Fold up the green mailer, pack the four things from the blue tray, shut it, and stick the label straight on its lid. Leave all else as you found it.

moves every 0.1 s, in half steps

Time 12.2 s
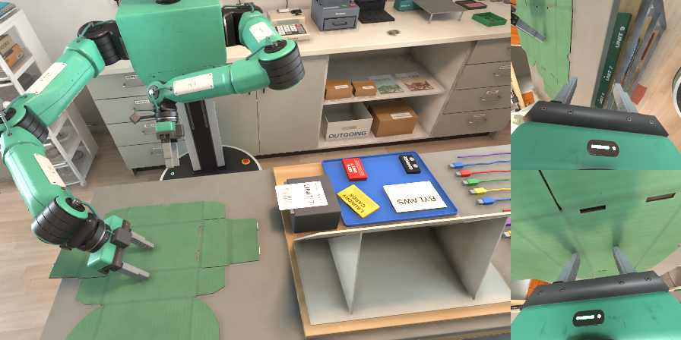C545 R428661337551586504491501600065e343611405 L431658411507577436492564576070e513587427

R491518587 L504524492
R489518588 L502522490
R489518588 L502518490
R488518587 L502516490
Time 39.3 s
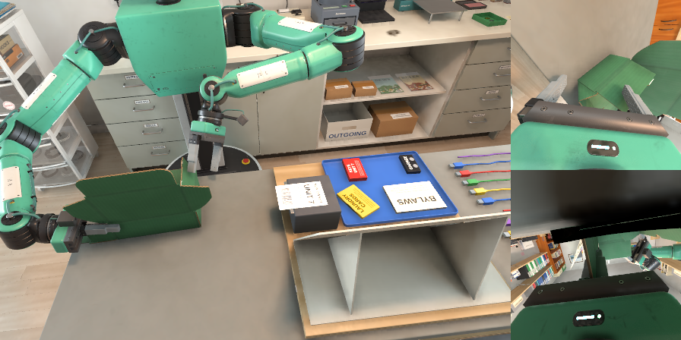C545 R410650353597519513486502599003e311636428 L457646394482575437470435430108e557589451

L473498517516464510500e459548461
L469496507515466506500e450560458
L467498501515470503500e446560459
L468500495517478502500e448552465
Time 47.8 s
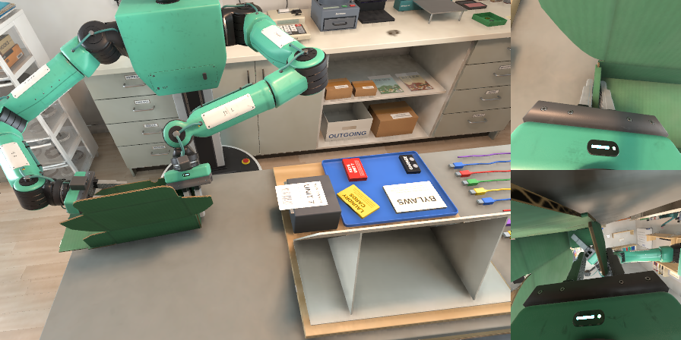C545 R406649380597521513486500599040e294632444 L456660365515580442401510487013e531596433

L507554502505498491500
hold
L506548501502500490510
hold
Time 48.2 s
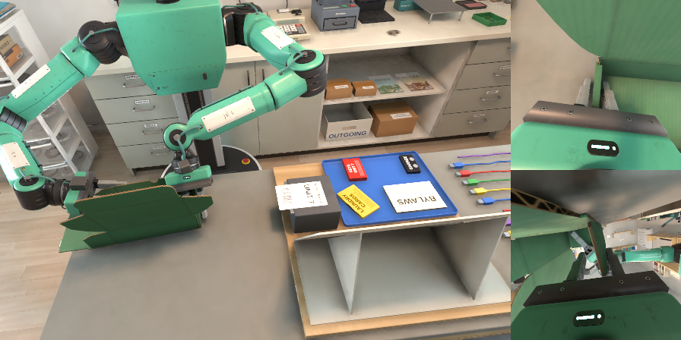C545 R406649380597521513487500599040e294632443 L456662366515583446401510488023e531597433

hold
hold
hold
L506538495492498493494
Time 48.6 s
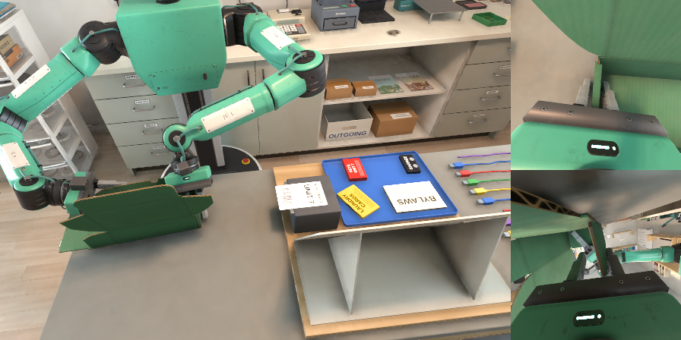C545 R406649380597522513487500599040e294632443 L456662366516583447401511488023e530597432

hold
L506538495492498493495
hold
L506538495492498493504
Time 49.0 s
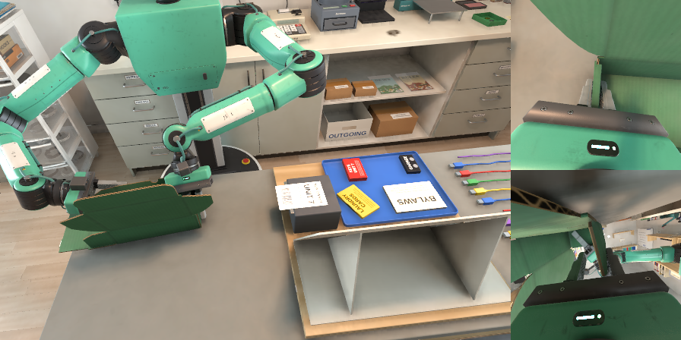C545 R406649380597522513487500599040e294632443 L456662366516584447401511489014e530597432

L506538495492498493508
hold
hold
hold
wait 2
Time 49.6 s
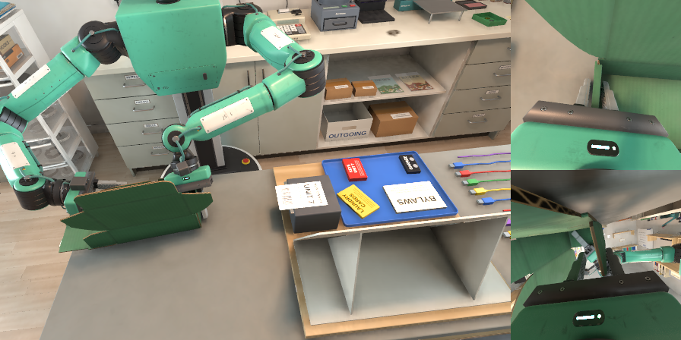C545 R406649380597522513487500599040e294632443 L456662366517583447402513488022e530597432

R478504508500496497500 L501520494489498512478e516514507
R450506515500490497500 L498506494489498524500e533514515
R418504507500490500500 L502502496488498520500
R401498495500494500500 L504502499
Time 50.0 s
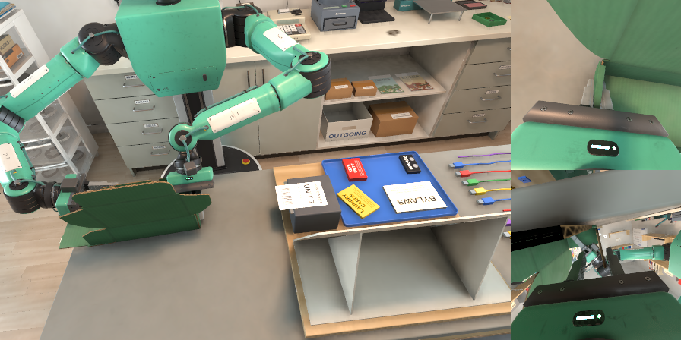C545 R396651381596521517482500598040e290631447 L455662365507584446401500486009e534598434

R396498471
R412500445500498500503
R457500411e544508446
R499500388e576516416
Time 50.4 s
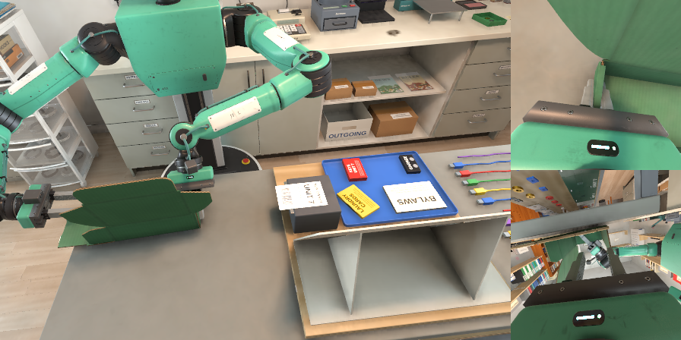C545 R379650370596521519481500598043e291630445 L455662366507583445401500486009e535598434

R526500376e597516401
R537502383498500504500e604508403
R558506425495502517500e577494427
R577512474494502528500e541482459
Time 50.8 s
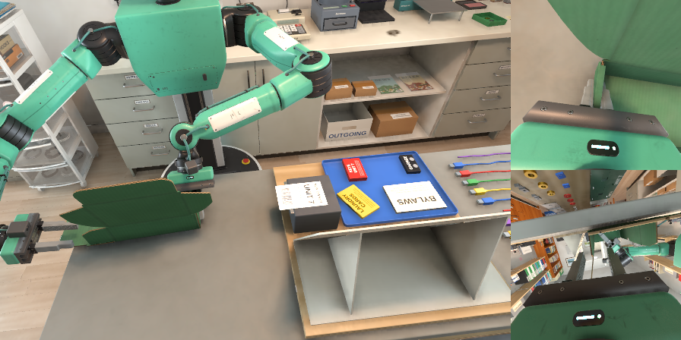C545 R385651348595525519481500598043e309631428 L455662366507584446401499486009e535598434

R571514515492502532500
R552516535491504530500
R524516545489506527500
R505514550486508524500
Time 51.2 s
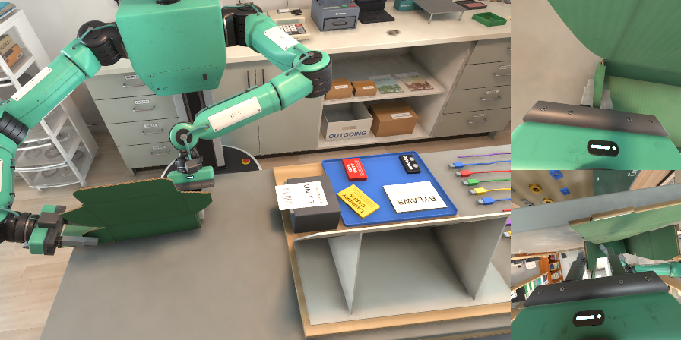C545 R396654352589543515482501598043e306627428 L455662366507583445401499486009e534598434

R502514550476506527500
R512516547464502535495
R523516538450494540500 L506506498
R526514525440484543489
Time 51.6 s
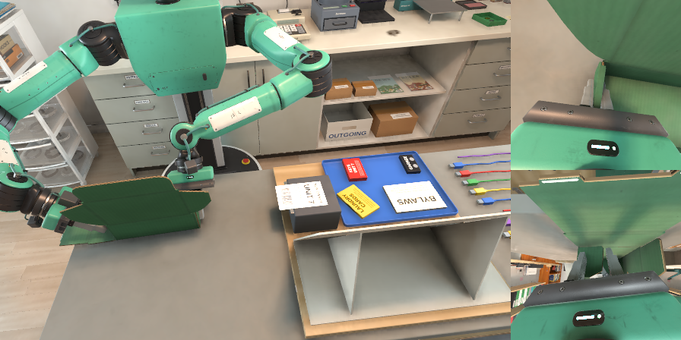C545 R398658362575566499482522596038e297621434 L455662366507583445401500487009e535598435

R525508508433472541500 L506506498494500499500
R522504495435462540490 L503506497
R521502491437456540500
R520498489441452542493
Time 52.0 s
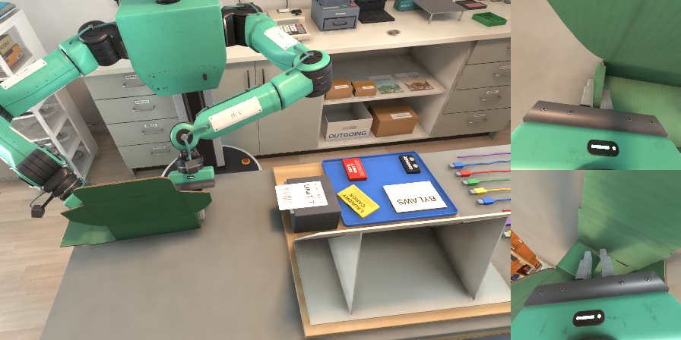C545 R402659362556581480450552569017e299616431 L455662366507583445401500487009e535598435

R521496488446450544500
R521498488452448546497e537478463
R524498488456446548500
R526498487461444550495
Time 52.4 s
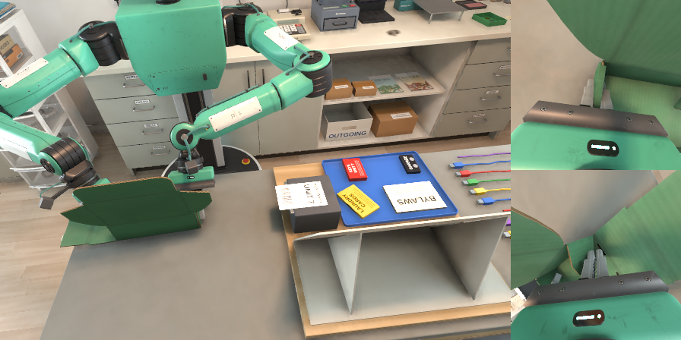C545 R406659359538587467415546525004e305612424 L455662366507583445401500487009e535598435

R527498486466450548500
R526498484474458544500
R531498480484474528500
R534498478493488513500
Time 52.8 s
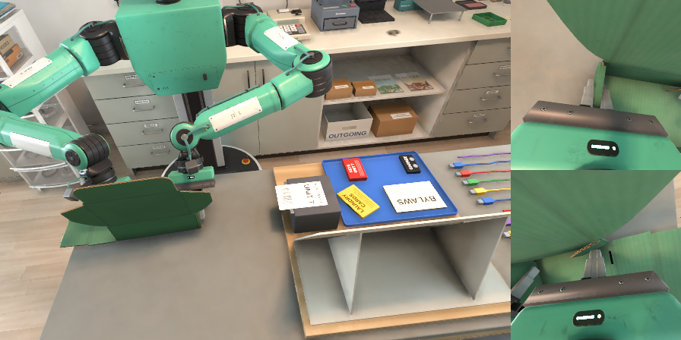C545 R411659356523589460403522492000e315609417 L456662366507583445401500486009e535598434

R521498485
R509498492
hold
R498496501
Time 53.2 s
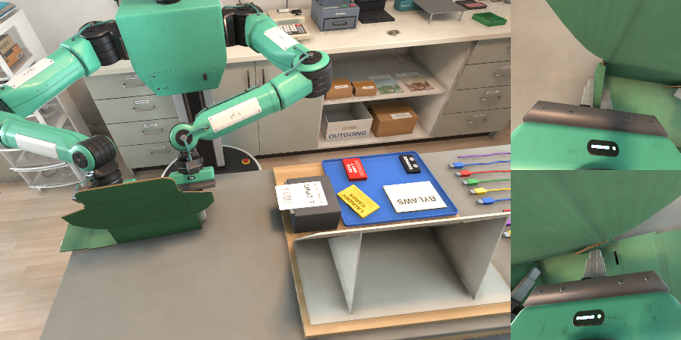C545 R414659354521589459402518489000e318608415 L456662365509583445401500484009e534598434

R489486514
R475472533
R460456553508498501500
R449440564522492505500
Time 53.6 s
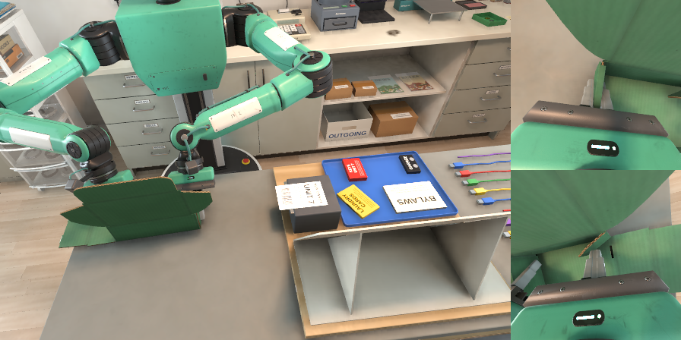C545 R410654360521590461402518489000e313606418 L456662365507583445401500487009e535598434

R442432562543484512500
R441430561557478516500
R442448578548480512500
R440472597528488506500
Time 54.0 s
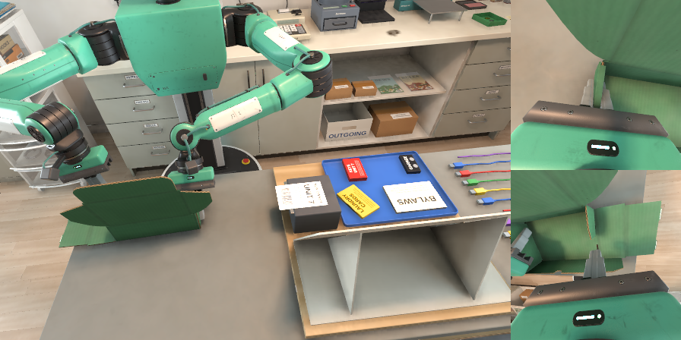C545 R398641373516598493403515481000e308599421 L455662365507583445401499487009e535598434

R441504602e435496553
R452526587
R474556554
R494574518
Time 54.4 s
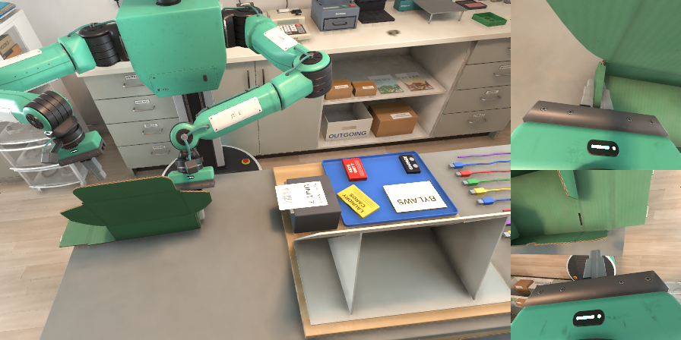C545 R388644389516599497403515480000e296600431 L455662365507583445401500487009e535598435

R504574489
R509554472
R511530460
R511512453
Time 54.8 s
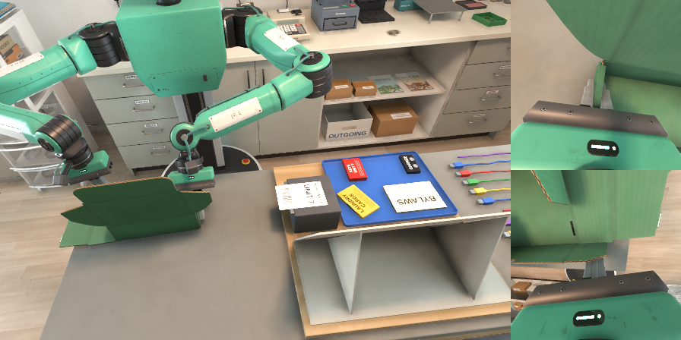C545 R389658386516599498403515480000e298605429 L455662365507583445401500487009e535598435

R517502451
R522498451
R534498460
R544498472
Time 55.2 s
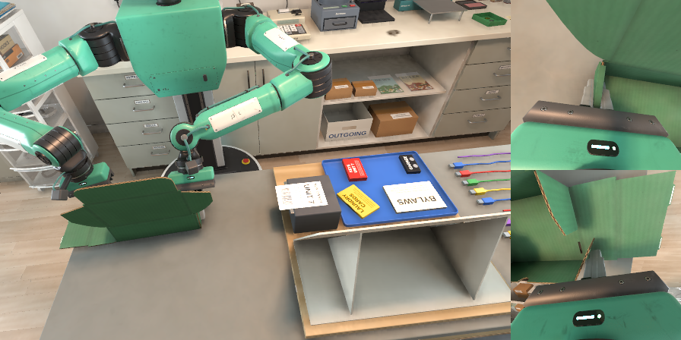C545 R393659375516599498403515480000e305605423 L456662365508583445401500486009e535598434

R551498487
R552498501
R551498518
R545498530e527496483
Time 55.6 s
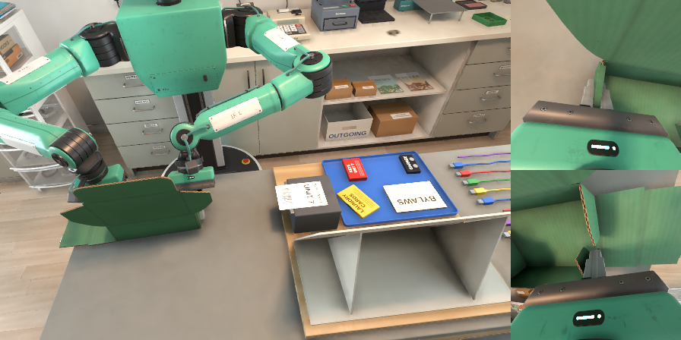C545 R402659374515599498403515480000e313606418 L455662365507583445401500487009e535598435

R534498539
R521498539
R510500528
R504498512
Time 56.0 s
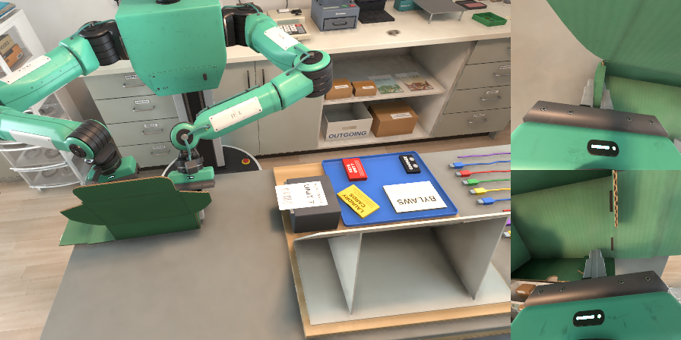C545 R409659381515599497403515480000e314605417 L455662365506583445401499488009e535598435

hold
R500496500
R491488482 L506502501
R473476463 L506498501
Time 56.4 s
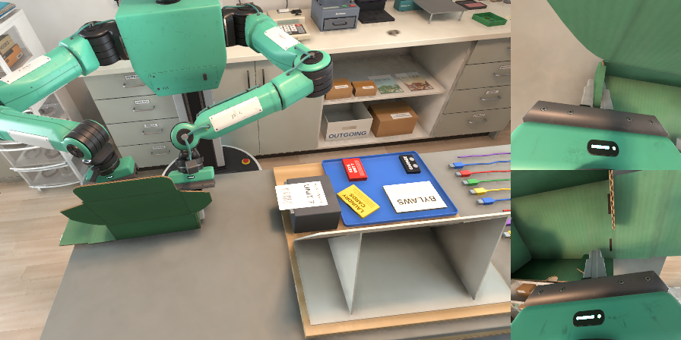C545 R407657379516599498403515480000e314605417 L455661365507583445401499487009e535598435

R450458461
R432444473 L503498500
R417430495493502498500
R409434517483504495500
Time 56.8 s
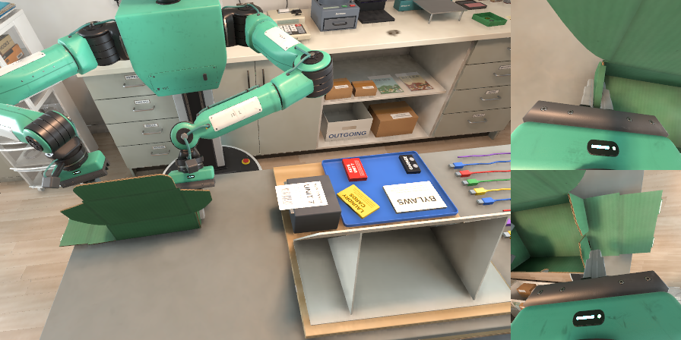C545 R392646375517598495403515481000e306601422 L456661365507582444401500487009e535597435

R406462540462508492500
R412496550446510487500
R428512551445510486500
R450510540457508488500
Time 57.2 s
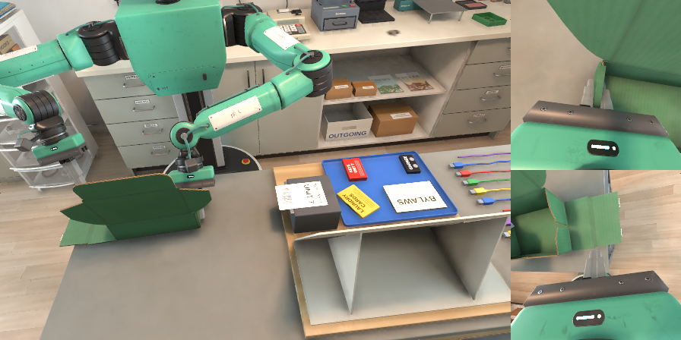C545 R375645384523589460403517482000e283601447 L455661365507582443401500487009e535598435

R475506523475504494500
R493502508
hold
hold
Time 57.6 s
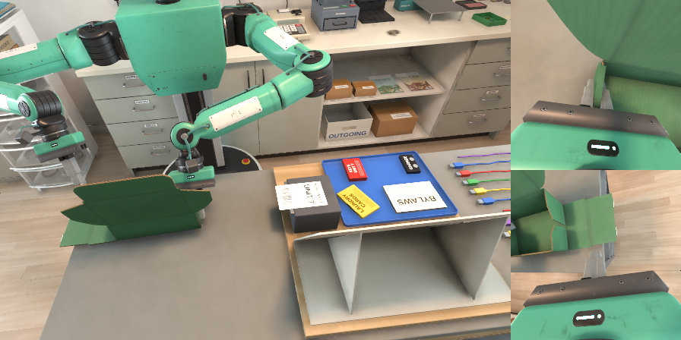C545 R373645385524585454403517481000e278601455 L456661365507583444401500487009e535598435

R501518504495504497500 L502498499495500507500
R501536504487508493500 L503498500494500515500
R501550504482510491500 L503498500495500519500
R501550502481510492500 L503498500495502519500
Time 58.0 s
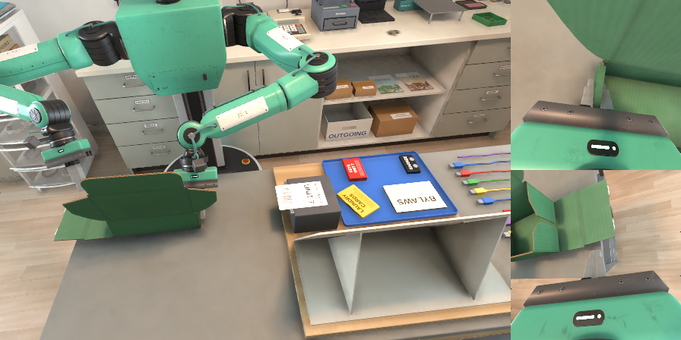C545 R373653386525579445403520485000e277603458 L456661365499582443401490487009e539600437

R502546493485506494500
R503536485490504498500 L501498502497500505500
R506520475492502499500
R507506471e511504478
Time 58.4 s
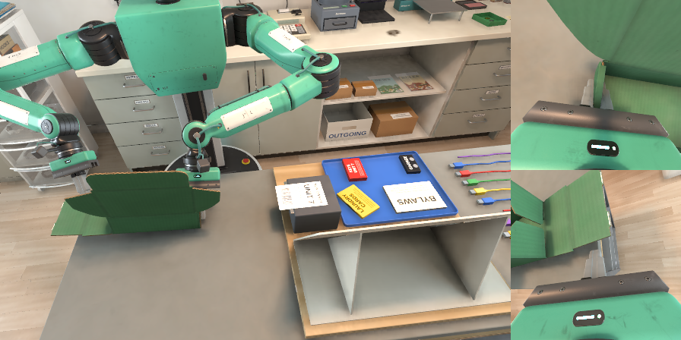C545 R374660382525574438403521486000e278606458 L456661365496582442402486487009e541601438

R505500468494500499500e509498480
R505496471495502497500e509504485
R503486482499502480500e495496509
R502472493505500462500e482490535 L501498502497500500500
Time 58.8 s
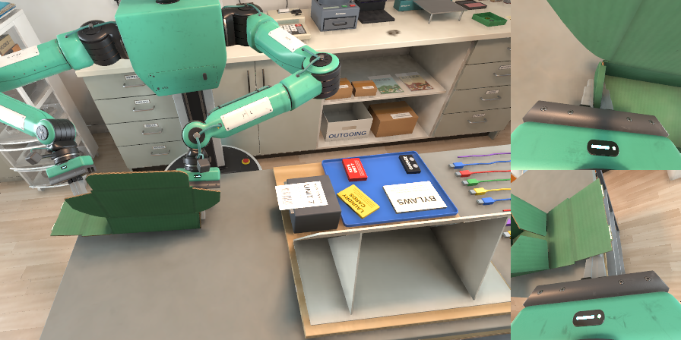C545 R374659376531571437405530486000e278605456 L456661365496582442402486487009e541601438

R512452498508500450500e479486540 L501500502499500496500
R530438499508500447510 L500500503500500490500
R545434492506500459507 L498500501500502487500
R551442484502500477510 L498500501499504486500
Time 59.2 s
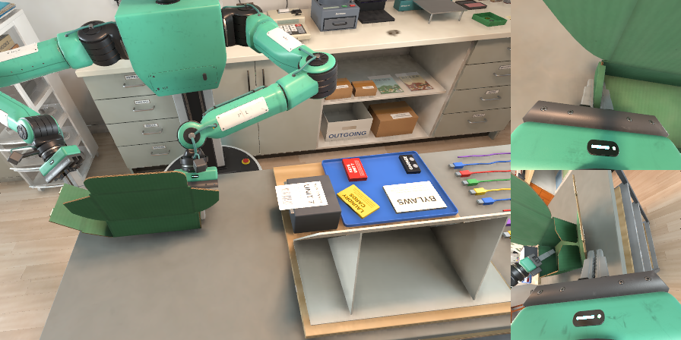C545 R380647375552561440420558488004e276603461 L456661365502582443401492485009e539600437

R554452477499500498500 L500500503500504484500
R554462472497500513533 L498500504500506484500
R552470469496500521500
R549476471495500522500
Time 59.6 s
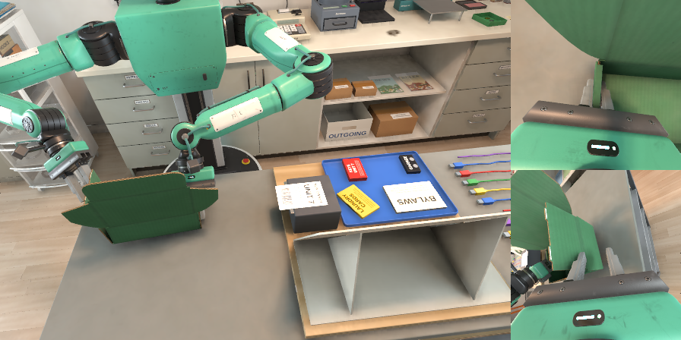C545 R390640369547564440415551488040e282605449 L456661365507583444401498485010e535599435

R530486483497500515500
R512492496
R501498502
hold
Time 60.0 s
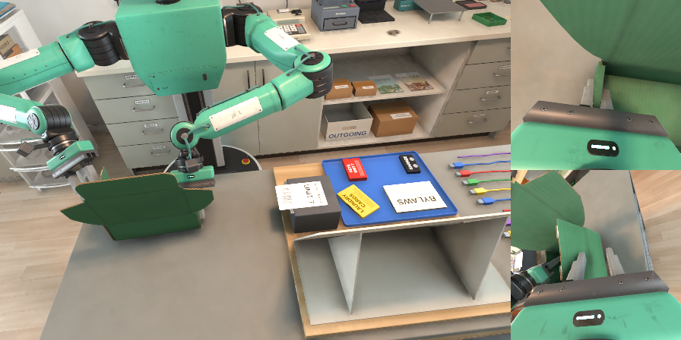C545 R393639367544566439413547487040e286605443 L455661365507583444401499486009e535598435

hold
hold
R508504491500498497528 L503502500500502497500
R514508479501496494537 L500506500502502496500
R522512477502496490500 L500506500502502496500
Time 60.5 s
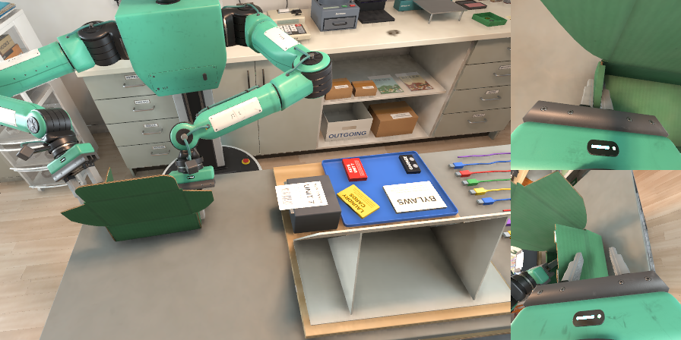C545 R394640366546565440413548486052e287606442 L456661365508583445401500486009e534598434

R531512485501498489506e516506479 L500506500502502496500
R538512493501500492500
R539510497500500497489 L498502501
R539512497498500507500
